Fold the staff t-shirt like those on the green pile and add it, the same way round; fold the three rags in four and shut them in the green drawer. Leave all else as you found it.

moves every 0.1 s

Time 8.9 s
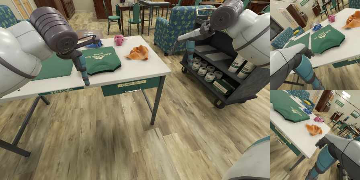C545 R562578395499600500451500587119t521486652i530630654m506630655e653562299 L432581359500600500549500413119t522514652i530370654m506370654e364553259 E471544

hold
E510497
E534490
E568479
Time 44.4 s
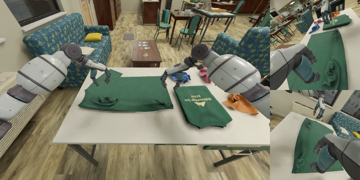C545 R554622383500599486406505534045t522525654i530591654m506591654e633587289 L439622390500599486418492443045t522475653i530409655m506409654e362593290 E500545

L502504486501506500500
L504509473503512499500e488502484
L504513467504515499500
L503515469504516499500
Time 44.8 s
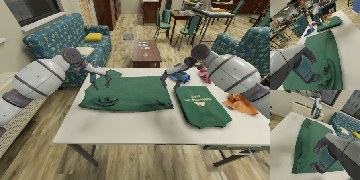C545 R554623383500599486406505534045t522525654i530591655m506591654e633587289 L440626381499600490411495455045t522475653i530409655m506409654e359594285 E500545

L504520472503516499500
L504521475503516499500
R500500501 L504522478503516498500
L503523481503515498500
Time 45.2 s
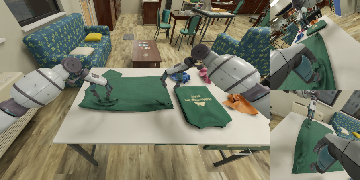C545 R554623383500599486406505534045t522525654i530591655m506591654e633587289 L442634370499600496402498478045t522475653i530409655m506409654e356598278 E500545

L502526485503514499500
L503529488502513499500
L503531491501510498500
L503531495500508498500
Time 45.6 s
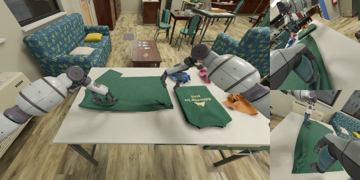C545 R554623383500599486406505534045t522525654i530591655m506591654e633587289 L443647365501600500400501496045t522475653i530409655m506409654e357602275 E500545

L503523509
L502514522500502500500
L501505526
L502502523
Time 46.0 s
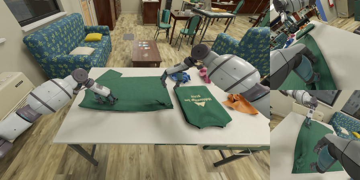C545 R554623383500599486406505534045t522525654i530591654m506591654e633587289 L444654372502600500400502501045t522475653i530409655m506409654e363606280 E500545

L502499521
L501499520
L501500520e510496515
L501500520
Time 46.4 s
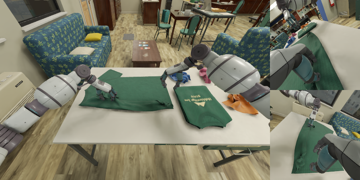C545 R554623383500599486406505534045t522525654i530591654m506591654e633587289 L444654381502600500400502501045t522475653i530409655m506409654e368605287 E500545

L501500520
L501500520
L501500520
L501499520
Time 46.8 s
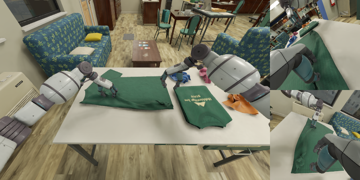C545 R554623383500599486406505534045t522525654i530591654m506591654e633587289 L445653389502600500400502501045t522475653i530409655m506409654e373604293 E500545

L501500521
L501500521
L501500520
L501500520
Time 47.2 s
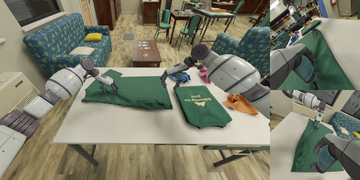C545 R554623383500599486406505534045t522525654i530591655m506591654e633587289 L445654398502600500400502501045t522474653i530409655m506409654e380602299 E500545

L501500520
L501499520
L500495519500497501500
L500491516500494501500
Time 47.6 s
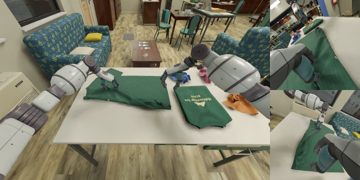C545 R554623383500599486406505534045t522525654i530591654m506591654e633587289 L445653406502600499400502499045t522474653i530409655m506409654e386600306 E500545

L499486514501494501500
L500484511501495501500
L500482509500496501500e498489505
L500481508500496500500
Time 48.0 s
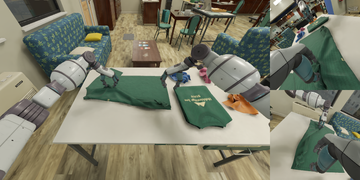C545 R554623383500599486406505534045t522525654i530591655m506591654e633587289 L445646412501600500400501492045t522474653i530409655m506409654e387596308 E500545

L500481507500496500500
L500481506500496501500
L499480506500496501500
L499482505500496500500
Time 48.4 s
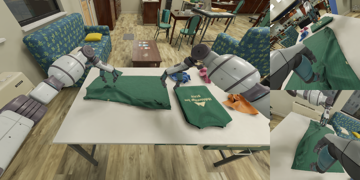C545 R554622383500599486406505534045t522525654i530591654m506591654e633587289 L445638414500600499401500486045t522474653i530409655m506409654e386593310 E500545

L500489503
hold
hold
hold
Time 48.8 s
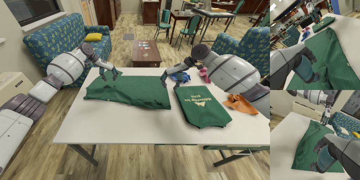C545 R554623383500599485406505534045t522525654i530591654m506591654e633587289 L445635415500600499401500484045t522474653i530409655m506409654e386592310 E500545

L499500500500496501500t500499500i500503500m500502500
L498500500499492501500t500496500i500505500m500505500
L498500500498487502500i500504499m500501500
L498500501497484502500t500499500m500501500
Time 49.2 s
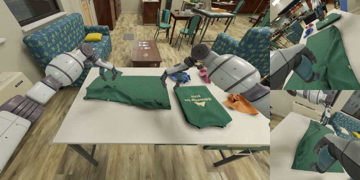C545 R554622383500599486406505534045t522525654i530591654m506591654e633587289 L444635415498600497405497469038t522471653i530414654m506412654e384592309 E500545

L498500501497483502500i500501500
L498501502497483502500t500497500i500503500m500502500
L497502501497483502500t500499500i500500501m500501500e492498495
L497502501497483502500t500497500i500501500m500501500
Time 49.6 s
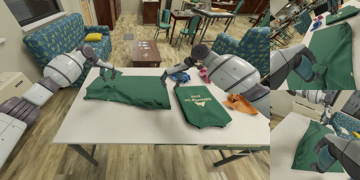C545 R554623383500599486406505534045t522525654i530591655m506591654e633587289 L443636416496600491416492447036t522470653i530415655m506413654e381593307 E500545

L497500501497483502500t499500500i500499500m500501500
L499502500497483502500i500499500
L498502501497483503500t500501500
L498502501497483503500
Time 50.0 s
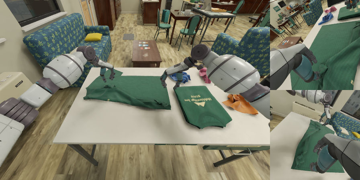C545 R554623383500599486406505534045t522525654i530591654m506591654e633587289 L442636416496599485433486427036t521470653i530414655m506414654e379592306 E500545

L498502501497483502500
L498503500497483502500
L498503501497483503500
L498502501497483503500
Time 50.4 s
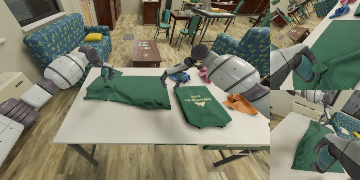C545 R554623383500599486406505534045t522525654i530591655m506591654e633587289 L441637416497598480454480413036t521471653i530414655m506414654e379593305 E500545

L499503501497483502500
L498504500497484502500
L498507500498485503500e501499502
L498510501499487503500
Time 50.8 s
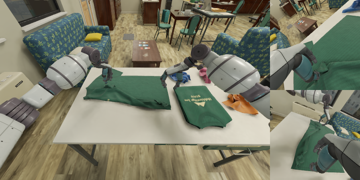C545 R554623383500599486406505534045t522525654i530591654m506591654e633587289 L441640416499597475476476406036t521471653i530414655m506414654e380593306 E500545

L498516500499491502500
L499520499499495501500
R500500500 L500520499500497501500
L500517500
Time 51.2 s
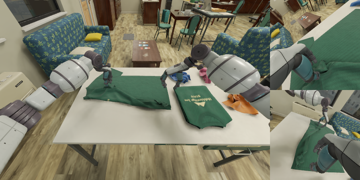C545 R554623383500599486406505534045t522525654i530591654m506591654e633587289 L440647416499597474484475405036t521471653i530414655m506414654e381595305 E500545

L500513499500499500500
L500508499500499500500
L500504500
hold
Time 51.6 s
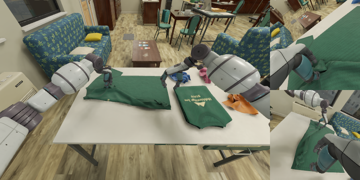C545 R554623383500599486406505534045t522525654i530591655m506591654e633587289 L440651416500597474485475404036t521471653i530414655m506414654e381597304 E500545

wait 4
L500501500t500497500i500504500m500503500
L500502499t500495500i500506500m500505500
L500502499i500506500
Lt500496500i500506500m500505500
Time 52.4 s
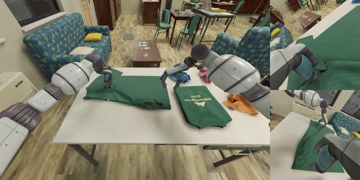C545 R554623383500599486406505534045t522525654i530591654m506591654e633587289 L440651415499597474485475404028t522467653i530419655m506418654e381597304 E500545

Lt500496500i500506500m500505500
Lt500496500i500506500m500505500
Lt500496500i500506500m500505500
Lt500496500i500506500m500505500
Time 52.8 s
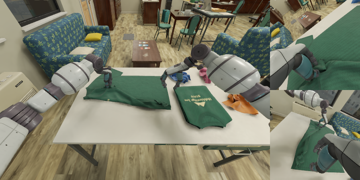C545 R554623383500599486406505534045t522525654i530591654m506591654e633587289 L440651415499597474485475404017t522462653i530426655m506424654e381597304 E500545

Lt500496500i500507500m500505500
Lt499496500i500507499m500505500
Lt499495500i500507499m500505500
Lt500495500i500507499m500505500
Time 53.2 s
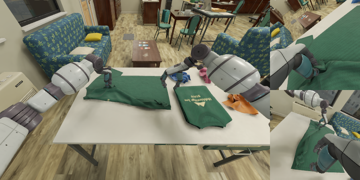C545 R554623383500599486406505534045t522525654i530591654m506591654e633587289 L440651415499597474485475404006t521458653i530434655m506430655e381597304 E500545

L500496500t500495500m500505500
L501489499t500494500i500504500m500505500
L502481497t500493499i500504499m500505500
L502476495t500492499m500505500
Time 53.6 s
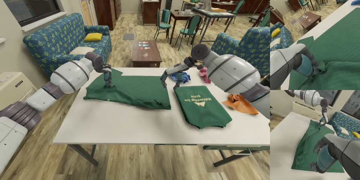C545 R554623383500599485406505534045t522525654i530591655m506591654e633587289 L440647415500597475485475404000t521455654i530435655m506436655e381596304 E500545

L502474494t501494499m500501500
L502475492t501490497i499508497m500502498e492490501
L502476489500500500500t502485495i499512496m500503498e489491498
L502476486501501500500t502483495m501504498e488493495
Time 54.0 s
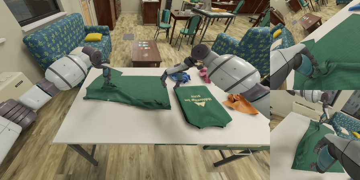C545 R554623383500599485406505534045t522525654i530591655m506591654e633587289 L441636411499597475485475404000t521454654i530435656m506438654e377592304 E500545

L502477483502501499500
L501480481502501499500i499512496
L501483479501502499500
L501483478501502500500
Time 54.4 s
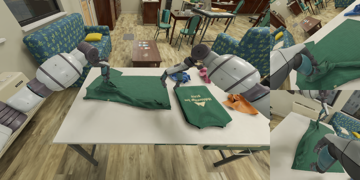C545 R554623383500599486406505534045t522525654i530591654m506591654e633587289 L442627403500598478483479404000t521453654i530435656m506438654e371591300 E500545

L502485477501502500500
L502487476502502499500
L502488475502502499500
L501489474
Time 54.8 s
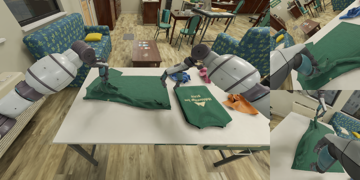C545 R554623383500599485406505534045t522525654i530591654m506591654e633587289 L443621393499598482480482404000t521453654i530435656m506438654e364591294 E500545

L502490474502502499500e484496486
L502492474503503499500
L501493473504504500500
L502493473504504500500
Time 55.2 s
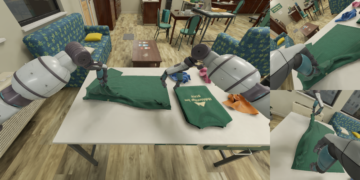C545 R554622383500599485406505534045t522525654i530591655m506591654e633587289 L444617382499599487476487404000t521453654i530435656m506438654e357589287 E500545

L501494472504504499500
L502494472504504499500
L502495472504504499500
L501497472504504500500
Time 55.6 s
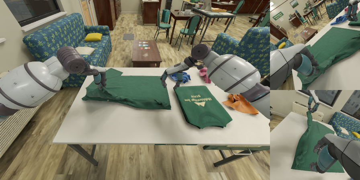C545 R554622383500599486406505534045t522525654i530591654m506591654e633587289 L445614370500600494470494405000t521453654i530435656m506438654e351589278 E500545

L501498474503503500500
L501498477503503499500
L501499482502503499500
L501500487502502500500e492494490
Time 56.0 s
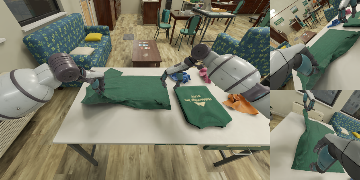C545 R554622383500599486406505534045t522525654i530591654m506591654e633587289 L445614361500600500466499406000t521453654i530435656m506438654e345587271 E500545

L500500493
hold
L500501500499500499500
hold
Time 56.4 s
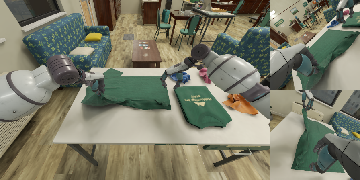C545 R554623383500599485406505534045t522525654i530591655m506591654e633587289 L445614359500600500465500406000t521453654i530435656m506438654e344586270 E500545

hold
hold
hold
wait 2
L499502497501501500500
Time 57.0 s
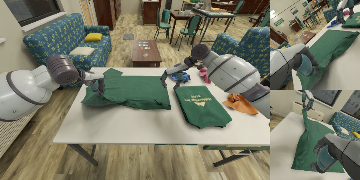C545 R554623383500599486406505534045t522525654i530591654m506591654e633587289 L445614359500600500465500406000t521453654i530435656m506438654e344586269 E500545

L498505492502501500500
L496507488503501500500
L496509485504502500500
L496510483504502500500
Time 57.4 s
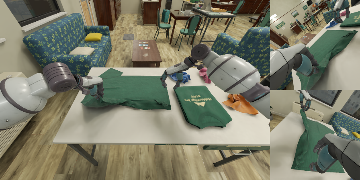C545 R554623383500599486406505534045t522525654i530591654m506591654e633587289 L444617353500600505463505407000t521453654i530435656m506438654e341585264 E500545

L495510483504502500500
L495510484504502500500
L496511484504503500500
L495511484504503500500
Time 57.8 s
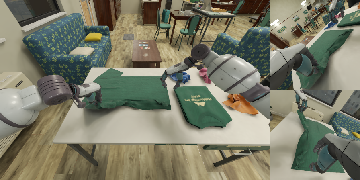C545 R554623383500599486406505534045t522525654i530591654m506591654e633587289 L442622347500599511459510409000t521453654i530435656m506438654e336583254 E500545

L495510485504502500500
L496509486503501500500
L496509488503501500500
L497507490502502500500
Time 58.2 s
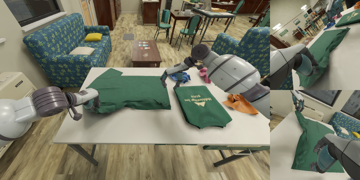C545 R554623383500599486406505534045t522525654i530591654m506591654e633587289 L440625342500599516458514410000t521453654i530435656m506438654e332580246 E500545

L498504493501501500500
hold
hold
L500500500
hold
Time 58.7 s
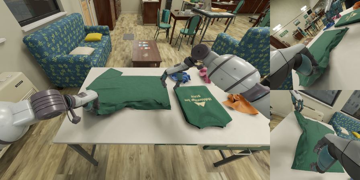C545 R554623383500599486406505534045t522525654i530591654m506591654e633587289 L440626340500599517457515411000t521453654i530435656m506438654e331578244 E500545

hold
hold
L499503498500501500500
L499506495499501500500
L498509493498502500500
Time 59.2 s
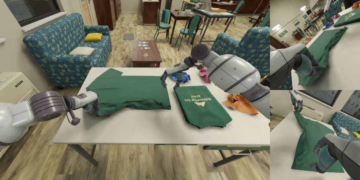C545 R554623383500599486406505534045t522525654i530591655m506591654e633587289 L439627339500599516456515411000t521453654i530435656m506438654e331578243 E500545

L498510491497502500500
L498511490497502501500
L499511490497502500500
L498511490497502500500
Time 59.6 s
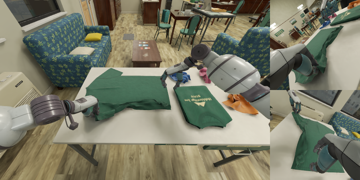C545 R554623383500599486406505534045t522525654i530591655m506591654e633587289 L439633334501599512453510412000t521453654i530435656m506438654e330576241 E500545

L498512490497502500500
L498512490497502500500
L498511490497502500500
L498511490497503501500
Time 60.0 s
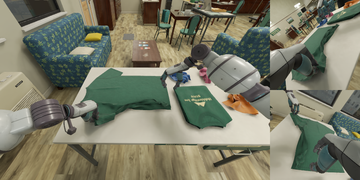C545 R554623383500599486406505534045t522525654i530591654m506591654e633587289 L438638330500600507450507413000t521453654i530435656m506438654e329575239 E500545

L498512490497503501500
L498512490497502500500
L498511490497502500500
L498510491497502500500
